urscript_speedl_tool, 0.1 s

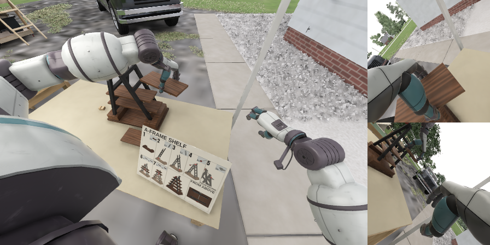R 340 486 393, 10 79 60, -47 -49 73, 64, tips 21 16 153, 34 100 154, 9 100 154. L -80 420 618, -14 99 8, -57 -1 -82, 102, tips 21 2 154, 30 -121 155, 6 -121 154. Base. Head 34 50. Camera 1475, 0 77 64, 100 0 0

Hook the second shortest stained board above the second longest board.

speedl(in_tool([0.000, 0.000, 0.000, 0.00, 0.00, 0.00]), a=5) # right
rq_move(117) # right
set_thumb([0.000, 0.000, 0.000]) # right
set_index([0.000, 0.000, 0.000]) # right
set_middle([0.000, 0.000, 0.000]) # right
speedl(in_tool([-0.057, -0.032, 0.045, -0.14, -0.03, -0.66]), a=5) # left
rq_move(68) # left
set_thumb([0.000, 0.000, 0.000]) # left
set_index([0.000, 0.000, 0.000]) # left
set_middle([0.000, 0.000, 0.000]) # left
set_base([0.000, 0.000, 0.00])
set_head([0.00, 0.00])
